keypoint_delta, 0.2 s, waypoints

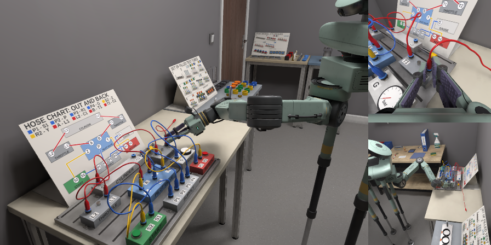R -71 501 979, -87 45 -19, -22 0 98, 11. Base. Camera 579, -1 40 92, 100 3 0

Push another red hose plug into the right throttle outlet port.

R500501500498498510502498490 B500500500
